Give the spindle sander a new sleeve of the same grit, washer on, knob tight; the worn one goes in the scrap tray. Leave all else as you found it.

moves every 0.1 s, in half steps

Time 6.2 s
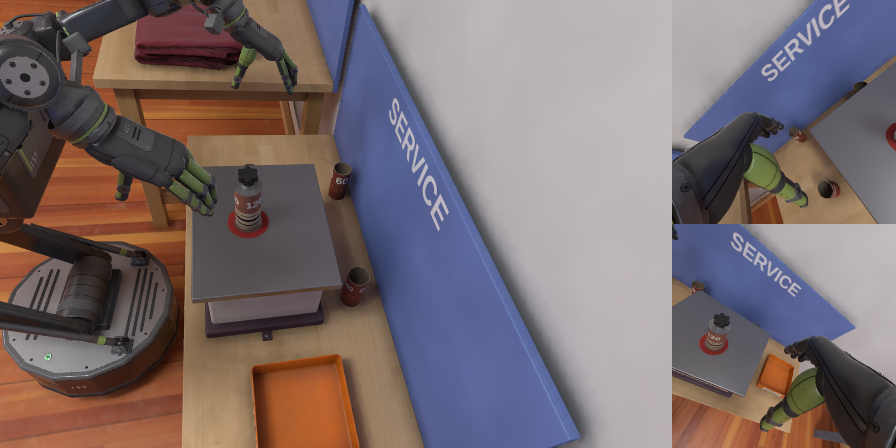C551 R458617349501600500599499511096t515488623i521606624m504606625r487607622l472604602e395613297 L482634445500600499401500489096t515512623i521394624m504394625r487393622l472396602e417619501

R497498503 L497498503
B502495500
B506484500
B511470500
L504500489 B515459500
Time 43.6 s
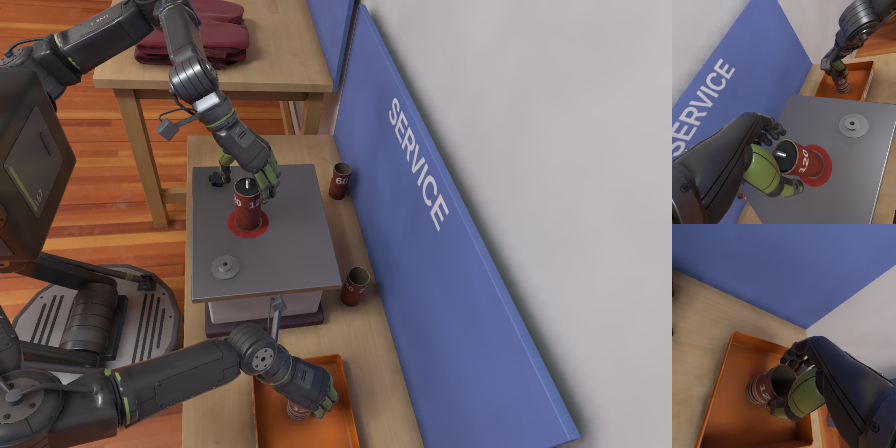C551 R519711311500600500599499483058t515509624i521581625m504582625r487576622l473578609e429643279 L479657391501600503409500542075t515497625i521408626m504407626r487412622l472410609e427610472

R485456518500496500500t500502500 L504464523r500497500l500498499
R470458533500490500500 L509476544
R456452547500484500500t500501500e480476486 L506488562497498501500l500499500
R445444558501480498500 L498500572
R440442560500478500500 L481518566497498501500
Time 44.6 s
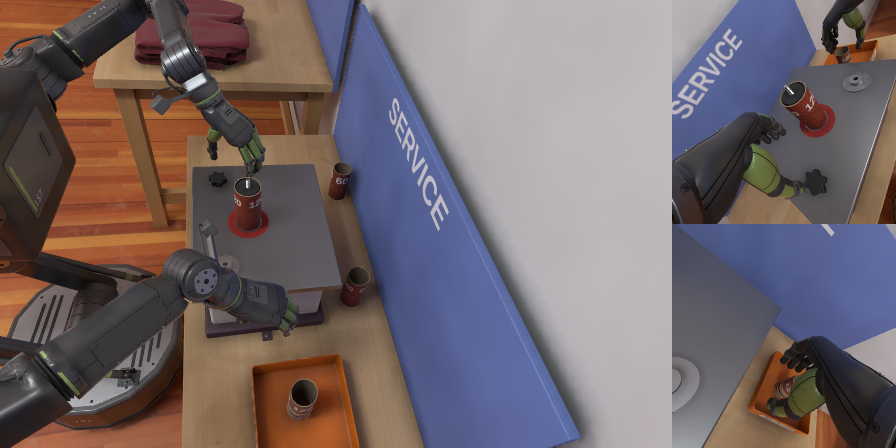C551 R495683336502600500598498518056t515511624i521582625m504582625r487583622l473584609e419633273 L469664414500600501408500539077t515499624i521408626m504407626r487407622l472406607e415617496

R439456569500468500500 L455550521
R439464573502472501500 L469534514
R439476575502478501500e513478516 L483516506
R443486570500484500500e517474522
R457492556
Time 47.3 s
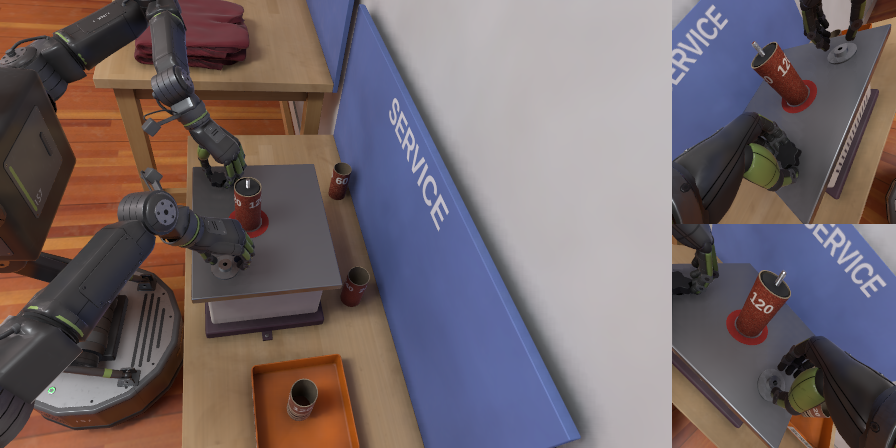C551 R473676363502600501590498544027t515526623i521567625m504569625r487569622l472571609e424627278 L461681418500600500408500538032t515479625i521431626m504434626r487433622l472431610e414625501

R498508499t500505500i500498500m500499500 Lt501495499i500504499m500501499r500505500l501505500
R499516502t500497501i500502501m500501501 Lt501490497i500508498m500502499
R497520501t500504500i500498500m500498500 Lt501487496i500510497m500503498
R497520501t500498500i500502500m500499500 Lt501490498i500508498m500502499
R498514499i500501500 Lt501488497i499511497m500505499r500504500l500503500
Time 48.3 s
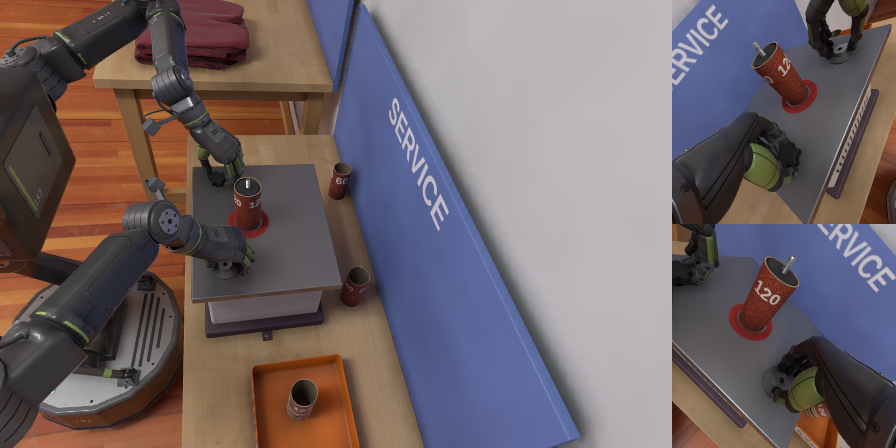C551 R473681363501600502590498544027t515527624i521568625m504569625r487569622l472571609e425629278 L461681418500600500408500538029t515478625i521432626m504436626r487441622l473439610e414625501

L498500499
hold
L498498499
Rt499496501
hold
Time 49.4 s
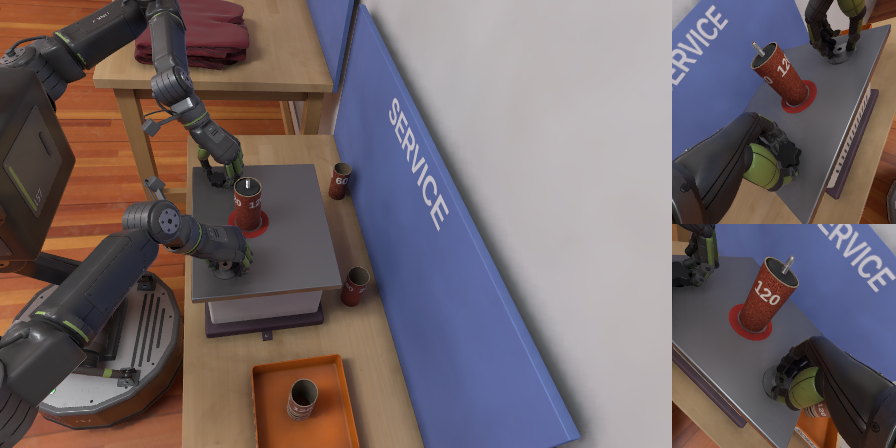C551 R473680363501600502590498544021t515528625i521564626m504564626r487563622l472565609e425629278 L461681418500600500408500538029t515478625i521432626m504436626r487441622l473439610e414625501

Rt500511497i500495499m500498499
Rt501517494i499492497m501497498 L500498500
Rt501517494i499491497m501496498
Rt501517495i499489497m501494498r500498500l500498500
Rt501516495m500493498
hold
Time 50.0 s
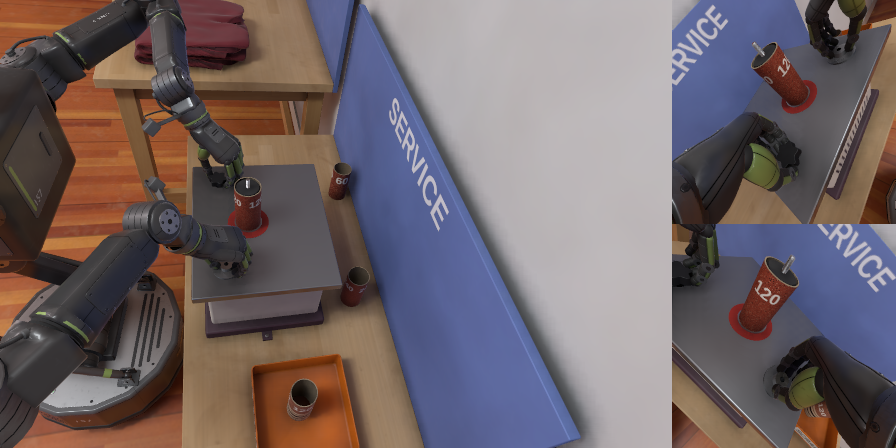C551 R473681363501600502590498544017t515531624i521563626m504564625r487558622l472559609e425629278 L461681418500600500408500538029t515478625i521432626m504436626r487441622l473439610e414625501

hold
R497494501
R497480501
R503460510
R507440522
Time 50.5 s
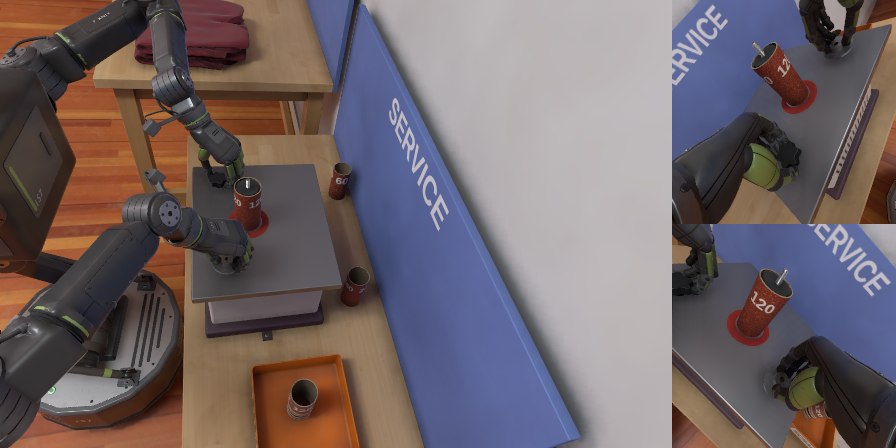C551 R474677363501600502590498544017t515531624i521563626m503563625r487557622l472559609e425627279 L461681418500600500408500538029t515478625i521432626m504436626r487441622l473439610e414625501

R511424532e516456532 Lt500487497
R514414540e518448541
R516410547e519450546
R516410547500498500500
R515416544
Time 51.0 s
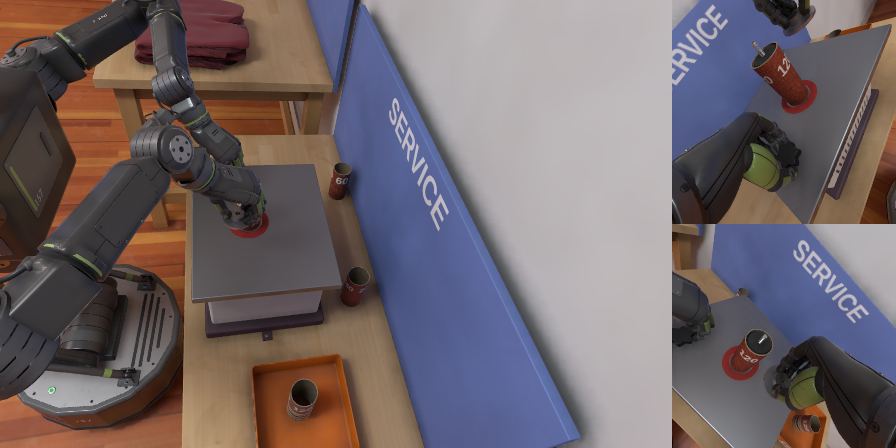C551 R478654374501600501589499545017t515531624i521563626m503563625r487557622l472559609e430615290 L461681418500600500408500538029t515478624i521432626m504436626r487441622l473439610e414625501

R513430544501498498500
R509454549
R505482558
R505500558500500500500
R504506551
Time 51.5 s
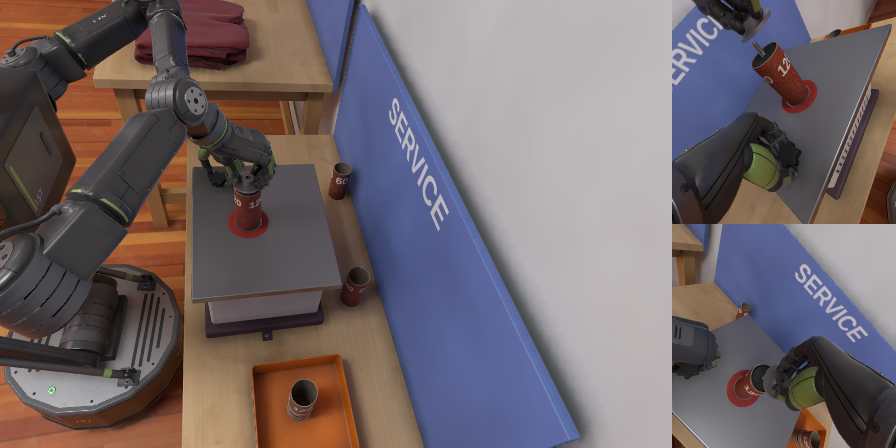C551 R480644389501600501589499546017t515531624i521563626m503563625r487557622l472559609e435608304 L461681418500600500408500538029t515478624i521432626m504436626r487441622l473439610e414625501

R500506532e509492527
R498502512
hold
hold
hold
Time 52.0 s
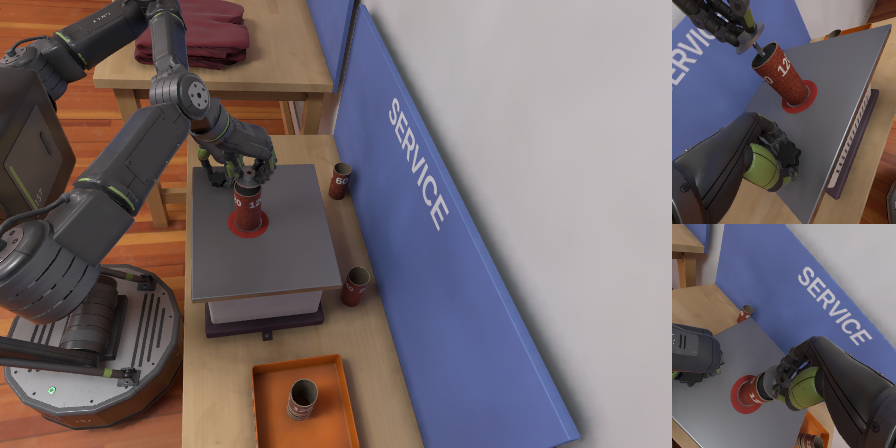C551 R481645393501600502589498546017t515531624i521563626m503563625r487557622l472559609e436607308 L461681418500600500408500538029t515478624i521432626m504436626r487441622l473439610e414625501

hold
hold
R499498497
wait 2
Lt502487498
hold
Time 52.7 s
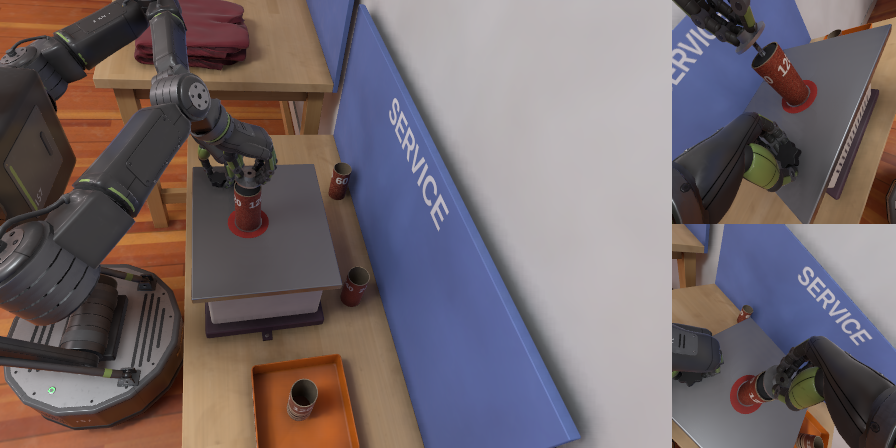C551 R481645393501600502589498546017t515531624i521563626m503563625r487557622l472559609e436607308 L461681418500600500408500538029t515478625i521432626m504436626r487441622l473439610e414625501

hold
R496500500
R494500500503498499500
R494504500
R494506500503500499500
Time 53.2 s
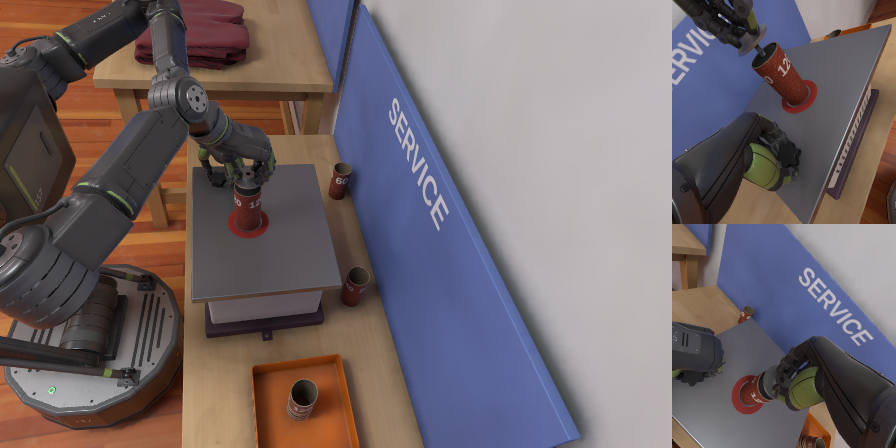C551 R480646393501600503589497546017t515531624i521563626m503563625r487557622l472559609e436608307 L461681418500600500408500538029t515478625i521432626m504436626r487441622l473439610e414625501

R496508500
R498508499
R498506499t500515495
hold
hold
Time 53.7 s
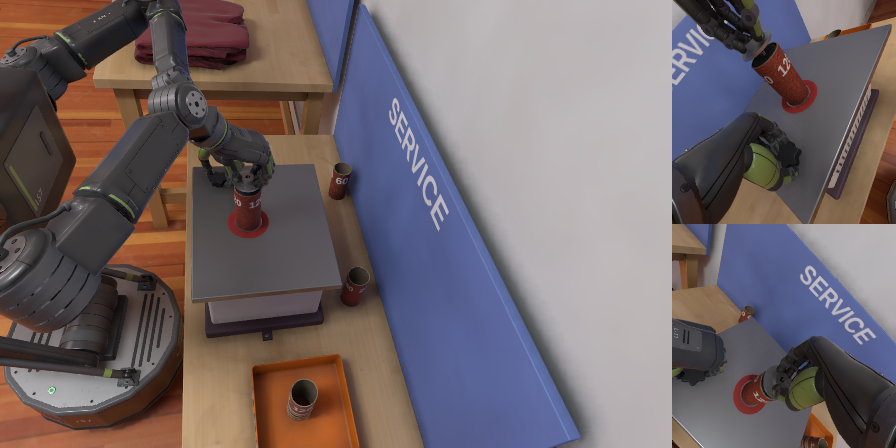C551 R480648393502600503589497546017t515531624i521563626m503563625r487557622l472559609e436609306 L461681418500600500408500538029t515478625i521432626m504436626r487441622l473439610e414625501

hold
R498504499
R498512499
R498518499
R496516499
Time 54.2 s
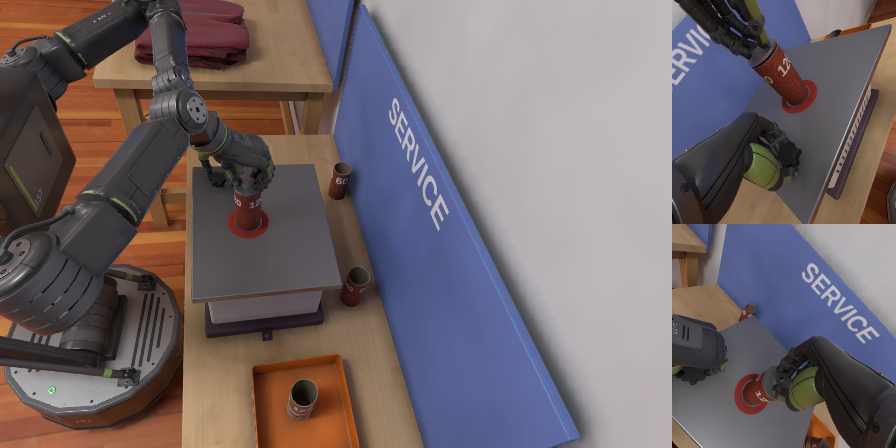C551 R480651393502600503589497546017t515531624i521563626m503563625r487557622l472559609e437610306 L461681418500600500408500538029t515478625i521432626m504436626r487441622l473439610e414625501

R496508499
hold
R498500499
hold
Rt501511497i500492497m501495498
Rt500504499i500497499m500498499
R498498499t500499500i500501500m500501500r500501500l500501500
Rt500497500i499503500m500503500r500504500l500504500
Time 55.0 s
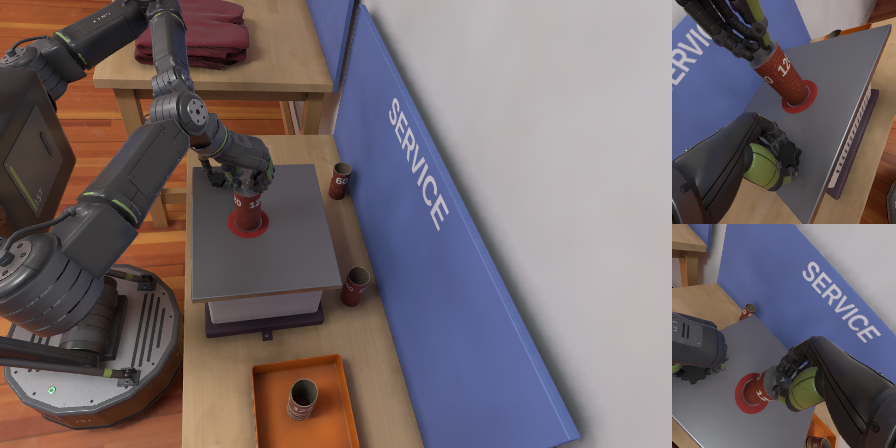C551 R480652393501600503589497546020t515530624i521565626m503565626r487558622l472560609e437610306 L461681418500600500408500538029t515478625i521432626m504436626r487441622l473439610e414625501

R498496499t500495500i500505500m500505500r500506500l500506500
R498480499t500492500i500508500m500508500r500513500l499513500
R497464497i500506500m500505500r500510500l500510500 L498496499
R491464490i500503500m501502500r500507500l501507500 L499480497500498500500
R485470477t501499501 L502462494500494500500e500474489
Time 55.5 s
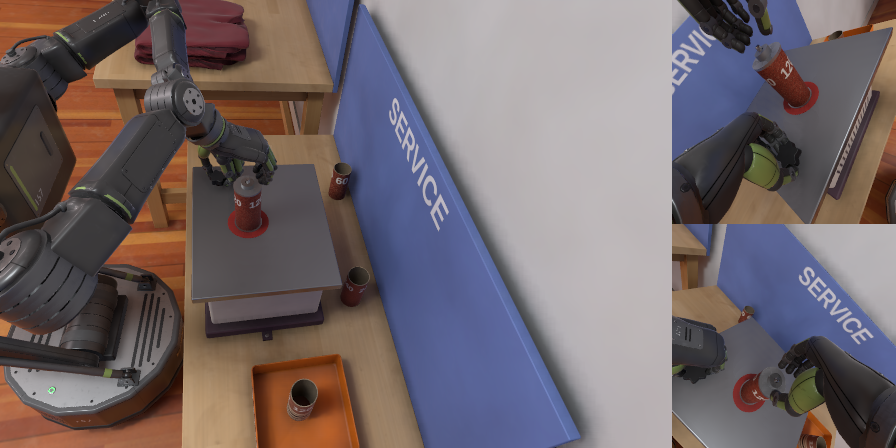C551 R479646392502600503589497546035t514522624i521572626m504572626r487571622l472573609e436609305 L462678418500600500407500537029t515478625i521432626m504436626r487441622l473439610e414624501

R473476453i500499500 L508450484500484500500e508462475
R459482430t500501500 L514444475502474501500
R452484415 L517442472503466499500
R451486412e446514423 L517444472501464498500
R450488414 L516448476500464500500
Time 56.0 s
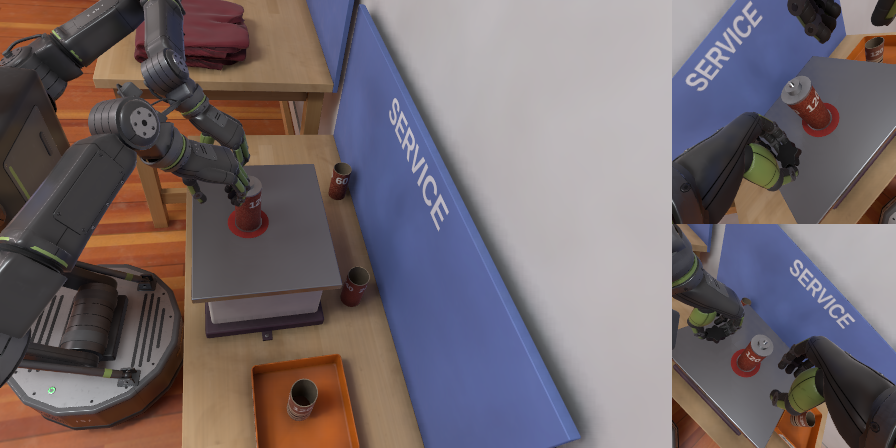C551 R468642371502600504589496546034t515523624i521571626m504572626r487572622l473573609e425611288 L466664412500600500400500510029t515478625i521432626m504436626r487441622l473439610e418613490

R449488416 L514452480500462500500
R450490418 L514456480501462498500
R453490424 L514458480501464498500
R463492441 L514460482500464500500
R475494460 L514464482500464500500
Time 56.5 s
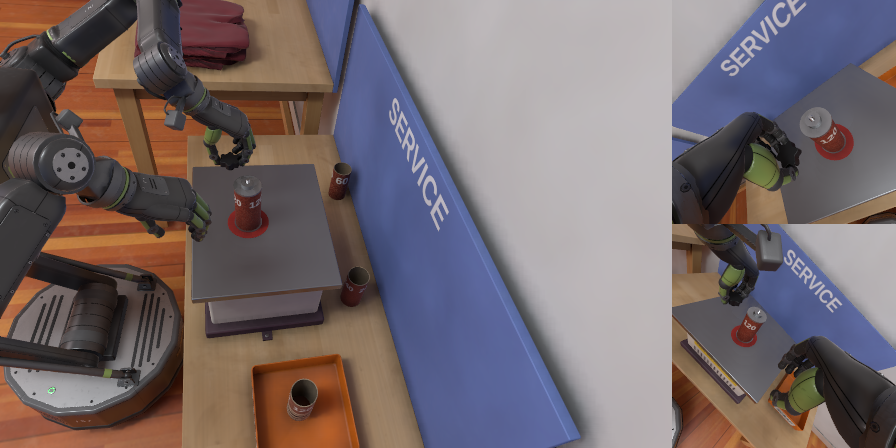C551 R457640352502600504589496546034t515522624i521571626m504572626r487572622l473573609e410620271 L470653406500600500403500478029t515478625i521432626m504436626r487441622l473439610e421603475

R488496482499498502500 L513466484500462500500
L513470484500462500500
L513474484501466498500
L511478483501468498500e501482442
L511484483501470498500
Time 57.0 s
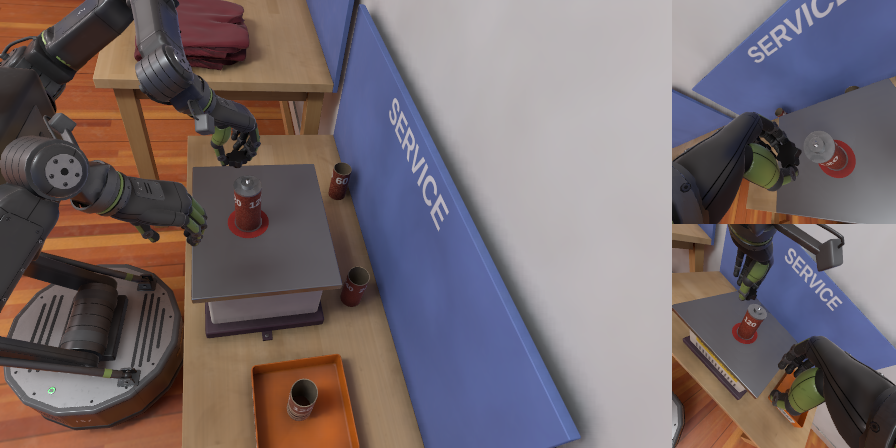C551 R456640349501600504588497547034t515522624i521571626m504572626r487572622l473573609e409621270 L474646401500600500416500446029t515478625i521432626m504436626r487441622l473439610e423598459

L510486485500472500500
L510490485500472500500
L512492485501474498500t500486497i499510498
L514496482500474500500
L514500480500474500500e513518449
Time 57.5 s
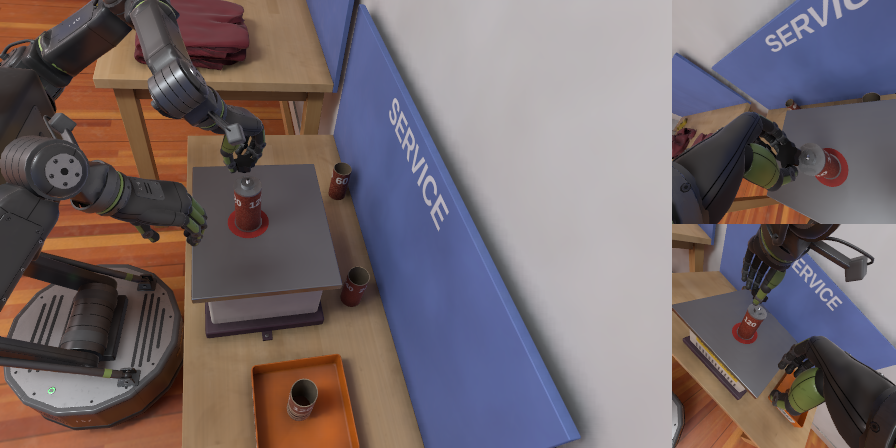C551 R456640349501600504588497547034t515522624i521571626m504572626r487572622l473573609e409621270 L478644396499600500433500426029t515478625i520432626m504436626r487441622l473439610e424598445

L514504480501478498500e518528453
L512506481501484498500
L506504490
L501498498498498499500
hold
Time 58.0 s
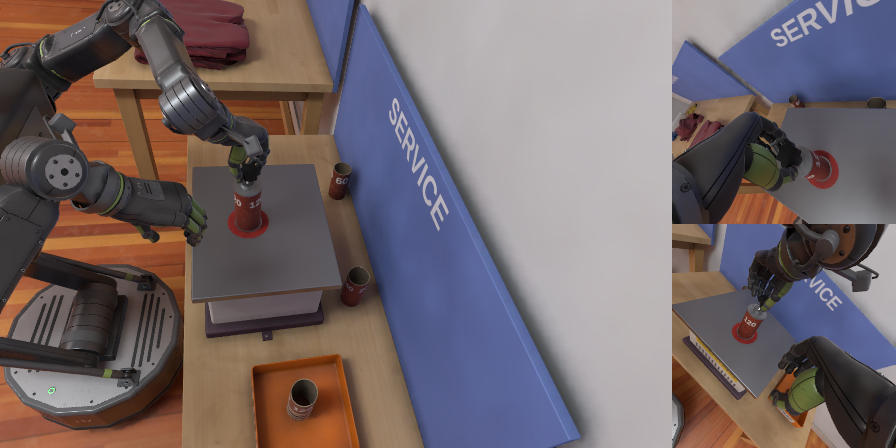C551 R456640349501600504588497547034t515522624i521571626m504572626r487572622l473573609e409621270 L481645392500600500443500418029t514478625i520432626m504436626r487441622l473439610e427602437

hold
hold
R497498501
hold
R497496503
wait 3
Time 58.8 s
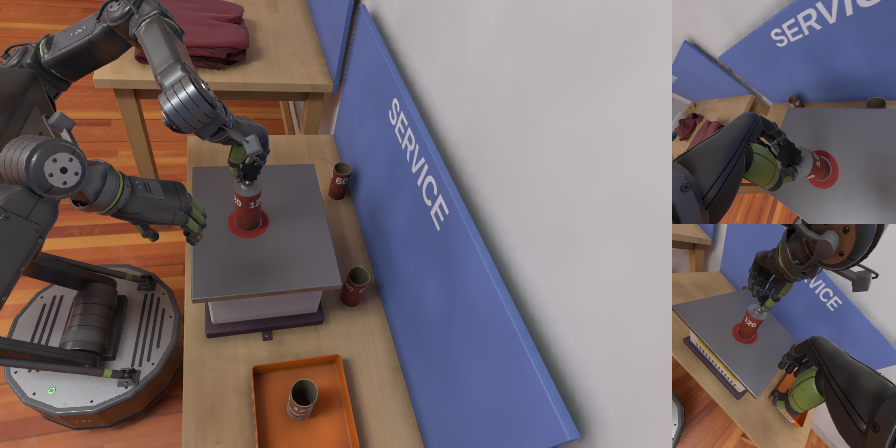C551 R455639349501600504588497547034t515522624i521571626m504572626r487572622l473573609e409621270 L481645392500600500443500418029t514478625i520432626m504436626r487441622l473439610e427602438

L497500503501500503500t502487497
hold
L495502502503500503500
L494502504
L494500504501500503500
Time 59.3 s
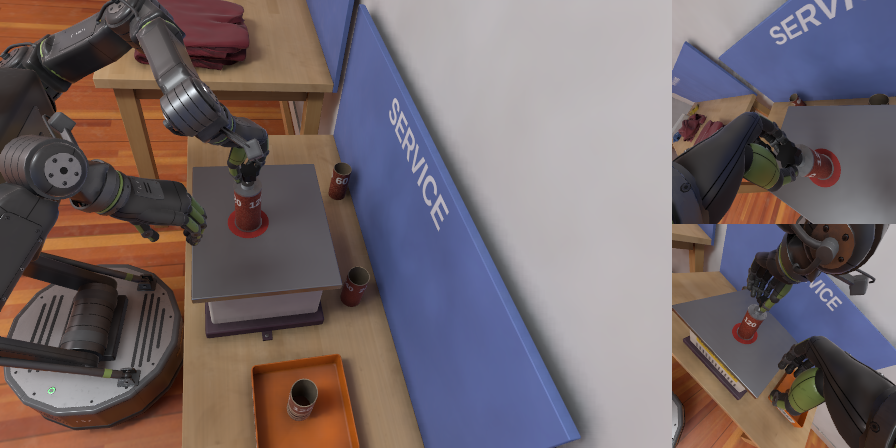C551 R455639349501600504588497547034t515522624i521571626m504572626r487572622l473573609e409621270 L480646392497600502443500418029t515478624i520432626m504436626r487441622l473439610e427603437

L496500505501500503500
L497506503501500503500
L497510503502504501500
L497506501500522500500
L497502501500544500500
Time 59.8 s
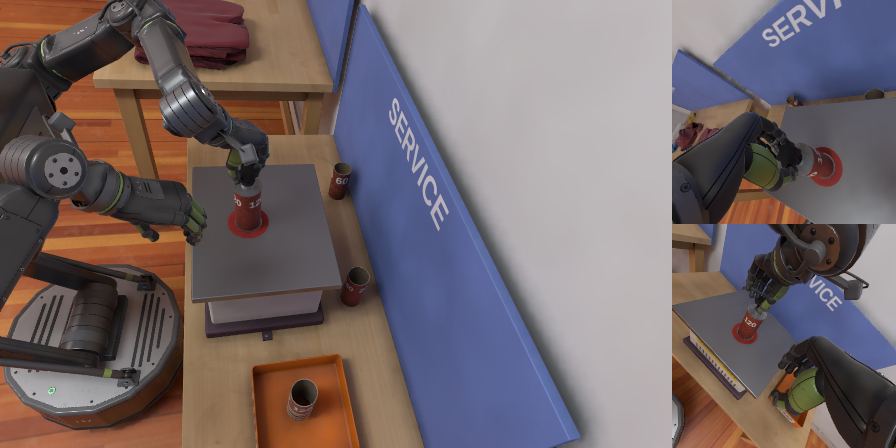C551 R455639349501600504588497547034t515522624i521571626m504572626r487572622l473573609e409621270 L480648393496600503434500425029t515477624i520431626m504436626r487441622l473439610e428603439

L497500501499564502500t501486497i500512497
L497500501499578502500t501484496i500513496m501504498
L497502501497586501500t500483496i500515496
L496502500498588499500
L496502499500586500500
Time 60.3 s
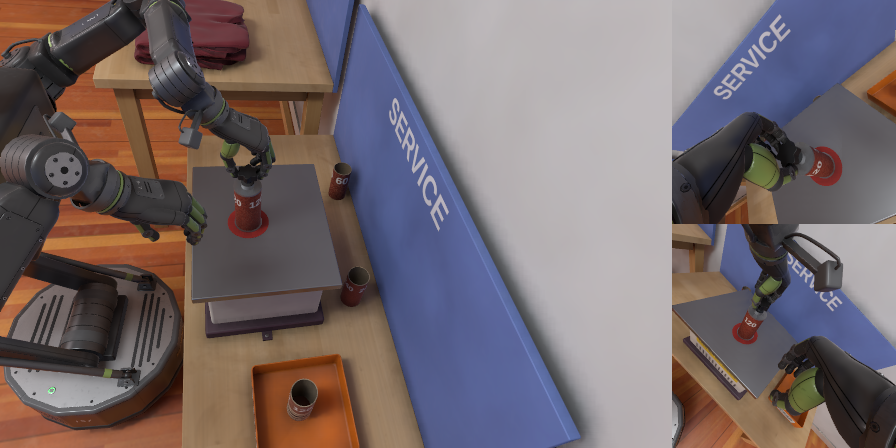C551 R456639350501600504588497547034t515522624i521571626m504572626r487572622l473573609e409621270 L480648393500600505400500491028t515476624i521431626m504435626r487441622l473439610e427604459

L496502499499586502500m500505498
L494502500499586502500
L494502500499584502500
L494502500499570502500
L494500500499554502500
